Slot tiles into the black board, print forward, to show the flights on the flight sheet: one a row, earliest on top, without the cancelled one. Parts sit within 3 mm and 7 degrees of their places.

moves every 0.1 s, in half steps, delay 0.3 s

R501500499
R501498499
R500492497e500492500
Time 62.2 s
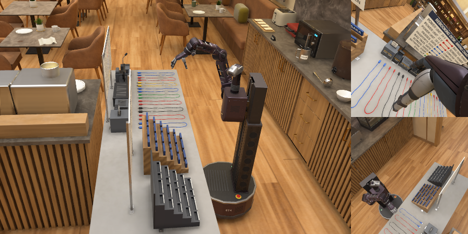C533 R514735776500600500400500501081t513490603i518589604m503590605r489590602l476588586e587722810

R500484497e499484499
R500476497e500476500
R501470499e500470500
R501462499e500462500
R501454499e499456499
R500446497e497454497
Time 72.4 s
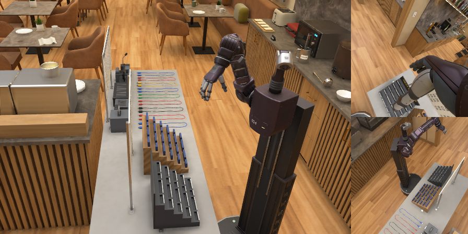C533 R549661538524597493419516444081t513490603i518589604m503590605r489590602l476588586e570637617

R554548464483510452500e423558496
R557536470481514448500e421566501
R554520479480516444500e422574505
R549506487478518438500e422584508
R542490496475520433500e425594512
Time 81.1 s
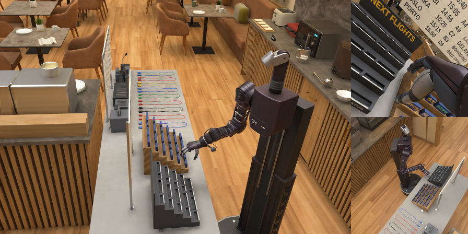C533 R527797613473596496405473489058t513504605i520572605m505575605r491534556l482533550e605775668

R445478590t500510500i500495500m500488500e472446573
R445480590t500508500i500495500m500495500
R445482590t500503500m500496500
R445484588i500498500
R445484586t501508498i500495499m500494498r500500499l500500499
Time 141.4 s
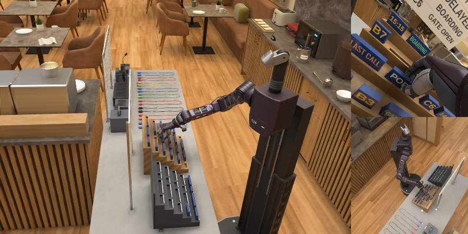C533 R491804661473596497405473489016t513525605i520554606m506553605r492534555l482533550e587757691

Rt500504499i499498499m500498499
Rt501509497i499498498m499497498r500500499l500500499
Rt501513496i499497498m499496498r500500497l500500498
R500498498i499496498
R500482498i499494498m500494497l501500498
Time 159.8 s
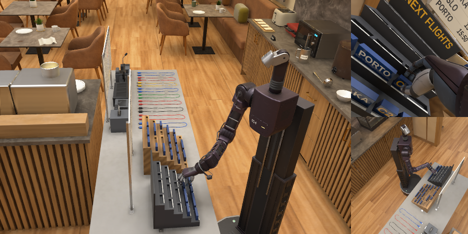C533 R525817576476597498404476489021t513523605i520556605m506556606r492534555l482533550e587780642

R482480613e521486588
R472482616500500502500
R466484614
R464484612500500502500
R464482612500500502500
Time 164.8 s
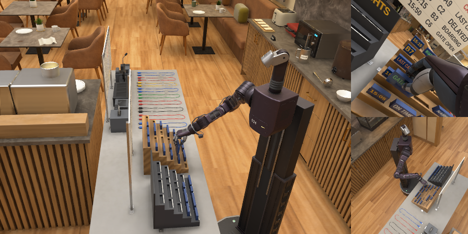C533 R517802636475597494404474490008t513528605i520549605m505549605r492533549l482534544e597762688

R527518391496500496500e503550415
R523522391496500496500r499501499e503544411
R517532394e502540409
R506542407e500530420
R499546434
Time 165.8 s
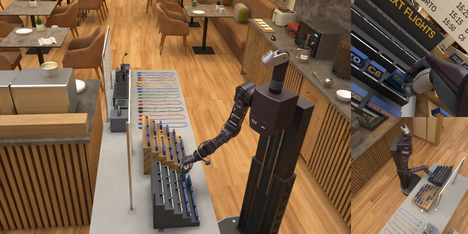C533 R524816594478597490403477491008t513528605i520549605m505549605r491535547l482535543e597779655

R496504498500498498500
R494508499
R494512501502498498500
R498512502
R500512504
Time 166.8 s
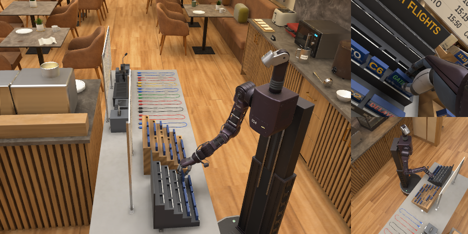C533 R522820594479597490403478489008t513528605i520549605m505549605r491535547l482535543e596779655

R502502498t500497500i500503500m500503500r500499500
Rt500495500i500505500m500505500
Rt500495500i500506500m500507500r500500503l500500502
Rt500498500i500504500m500504500r500499503l500499503
Rr500499506l501498505
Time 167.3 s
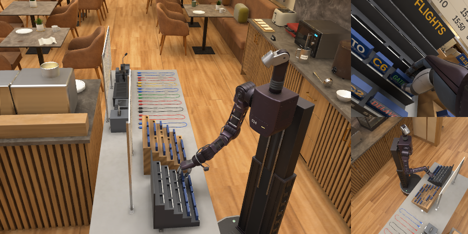C533 R522822593478598498403478488012t513526605i520551605m505551606r491535547l482535543e596780652

Rl500499503
Rl500500503
Rr500500502l500500502
Rr500500502
hold
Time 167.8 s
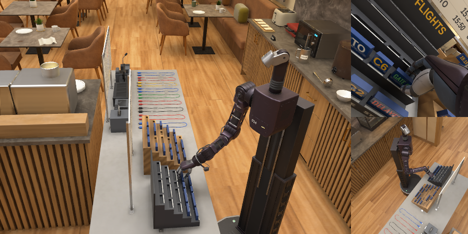C533 R522822593478598498403478487020t513523605i520556605m505556606r491534553l482533548e596780652

Rl500500501
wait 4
R502480500
R502456502
R505442512
R507444527
R496452561e492484561
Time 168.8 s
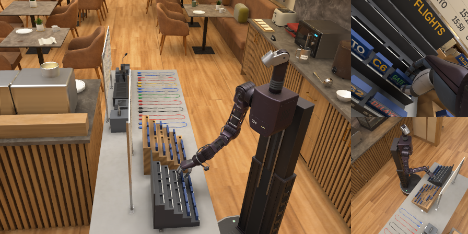C533 R523818594478597498403478487020t513523605i520556605m505556606r491534555l482533550e596780652

R483458586e485472584
R461460593500500504500
R446460580499502506500
R439458569499502508500
R441464567499502508500
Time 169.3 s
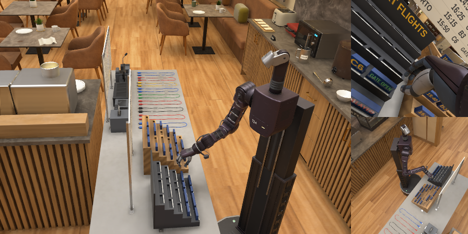C533 R520807608477597498403477487020t513523605i520556605m505556606r491534555l482533550e593775666

R452490581
R468522594
R484544578
R493552549
R498550518
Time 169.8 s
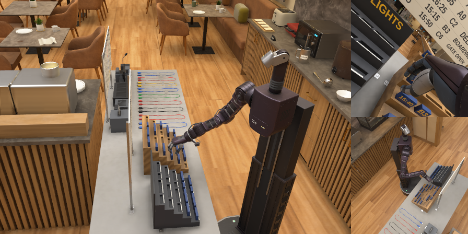C533 R507803627473596497404473489020t513523605i520556605m505556606r491534555l482533550e589767680

R500540502e505506493
R502524496
R500510498
hold
hold
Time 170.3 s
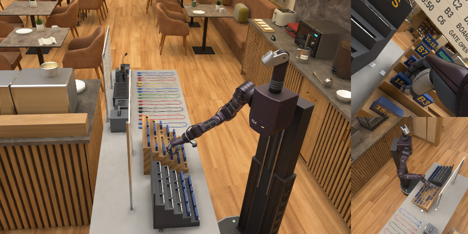C533 R506813634473596497405472489020t513523605i520556605m505556606r491534555l482533550e592767681

hold
Rt500506500i500494500m500494500
hold
Rt500507500i500494500m500494500
Rt500506500i499494500m500494500
Rt500503499i499498499m500498499
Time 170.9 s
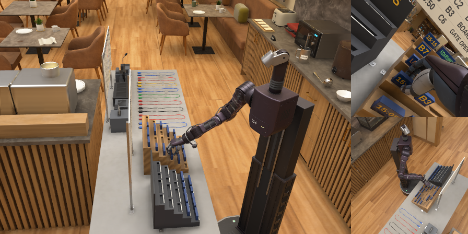C533 R506813634473596497405472489015t513525605i520553606m505553606r491534555l482533550e592767681

Rt501508497i499496498m500496498r500500499l501500499
Rt501511496i499496498m500496497r500500497l501500498
hold
R502490498t501511497i499495499m500495498l501500498
R500474498r500500498l500500498
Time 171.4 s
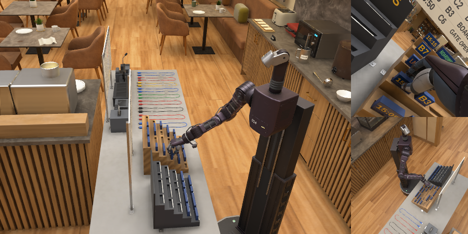C533 R506813634473596497405472489009t513528605i520549605m505549606r491534555l482533549e592767681

R508454495m499495498r500500498
R521442490
R534438464r500500498l500500498
R539444428
R532462398e484536443
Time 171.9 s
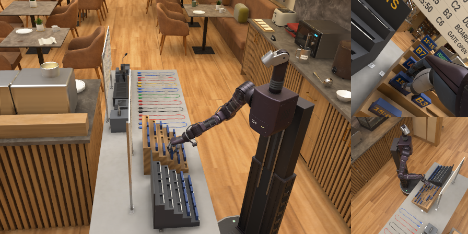C533 R507808634473596497405472489008t513529605i520549606m505549606r492533551l482533546e592765683

R520482387498500498500r500501498l500501498
R514496386496500496500
R512502388494500497500
R512502388
R512502388496498498500
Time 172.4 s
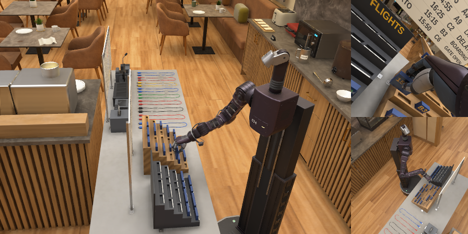C533 R514798615473596496404473489008t513529605i520549606m505549605r492534549l482534544e589773670

R512502388494498497500r500501499l500501500
R513502390
R514502388494500499500
R514502388496500498500
R514502388494500499500
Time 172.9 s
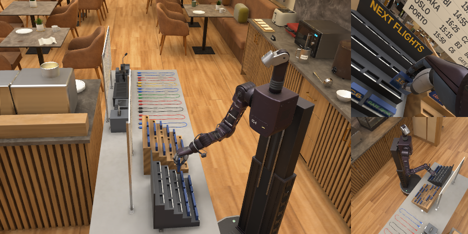C533 R517799588475597492404475490008t513529605i520549606m505549605r492535548l482535543e587780646

R514502388496500498500
R514502388494500499500
R514500388494500497500e483482417
R511506390e459474432
R501518391e437464438
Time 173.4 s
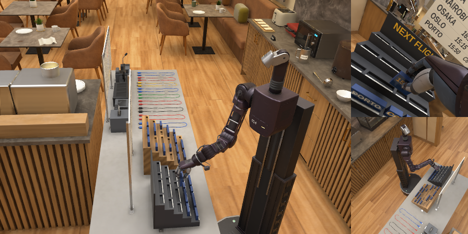C533 R520800562477597489403476491008t513529605i520549606m505549605r492535547l481535543e587779623

R492532408e438460446
R489540435e451466459
R490534465e469478477
Re485490492
R500506498
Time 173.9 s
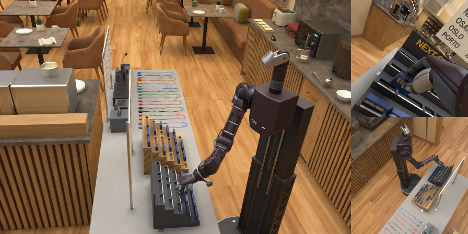C533 R520804537478597487403476492008t513529605i520549606m505549605r492535547l481535543e576771608

R502500502t500511496r500501500
hold
hold
hold
R500504500496498500500
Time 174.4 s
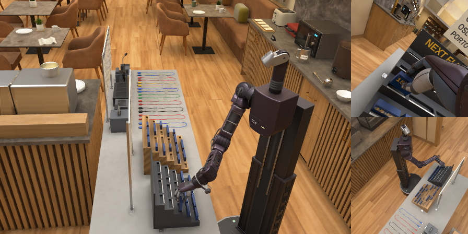C533 R519808534478597486403477492008t512529605i520549606m505549605r492535547l481535543e574770607

R496508500492498501500
R496510502
R498512504
R500512504500498500500
R502512502502498500500
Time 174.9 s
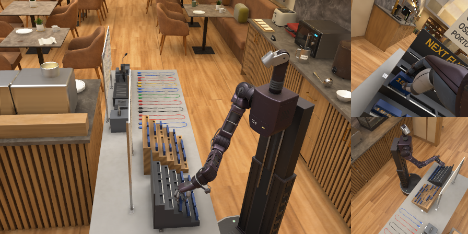C533 R518809534478596483403476492008t512529605i520549606m505549605r492536547l481535543e574771609

R503516494512500501500e488488485
R503518488523500504500t500508498i500496499m500497499e482476466
R501514488521500504500t500503500i500499500m500499500e485478469
Rt500499500i500501500m500501500
R504500500t500497500i499503500m500503500
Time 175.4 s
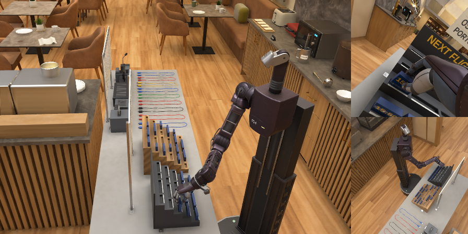C533 R518812534478597487403476490008t512529605i520549606m505549605r492536547l481535543e572769606

Rt500495500i500505500m500505500
Rt501494499i500506499m500506499r500500501l500499503
Rt501497500m500504500r500498505
Ri500502500m500501500r500499504l500499503
hold
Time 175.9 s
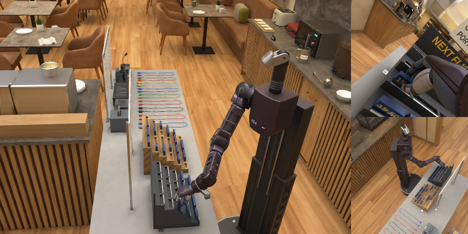C533 R518813534477597493404476488016t512525605i520553606m505553606r492536547l481535543e571768604

Ri500499500r500499503l501498503
hold
Rr500499503
Rl500500501
hold
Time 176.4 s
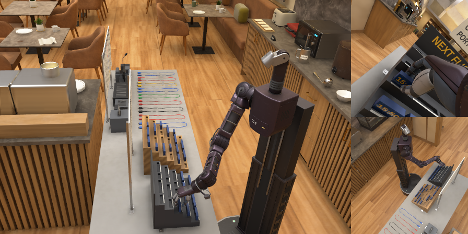C533 R518813534477597493404476488020t513523605i520555605m505556606r492533554l482532549e571768604

Rr500500501l500501501
hold
R504498500
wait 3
R502478500
R504456502
R512444515
R520450534
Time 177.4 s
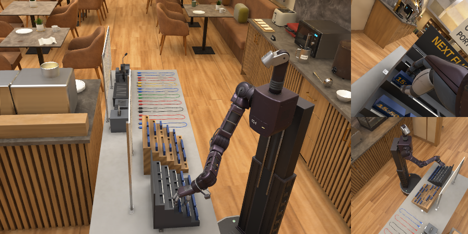C533 R518813534477597493404476488020t513523605i520555605m505556606r492533555l482533550e571768605

R519468568
R514484599e518538593
R507498620e523538608
R499504627e524530612
R495506627502500502500e535524607
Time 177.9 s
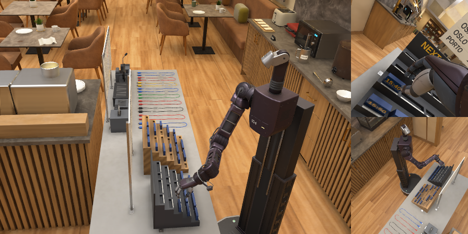C533 R521803542477597493404476488020t513523605i520555605m505556606r492533555l482533550e572773617

R495508625e556522597
R495508625e573520585
R495506625502502502500e575514581
R493506627e556500589
R493506625502502504500e535486603
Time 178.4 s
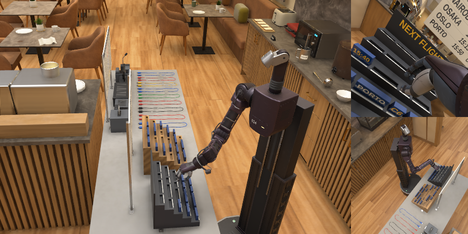C533 R520804572476597493404476488020t513523605i520555605m505556606r492533555l482533550e583779641

R491506626
R493506625
R493506625
R495506623502502502500
R495504621
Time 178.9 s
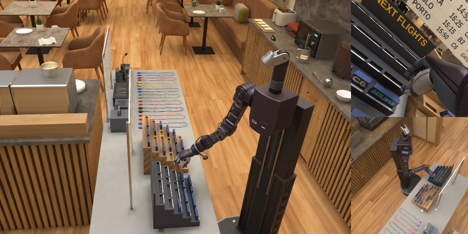C533 R518805602475597494404474488020t513523605i520555605m505556606r492533555l482533550e592776665

R495504623
R493504623502500502500e519430588
R493506625e520428578
R493506625e521430568
R493506623502502502500e522434556
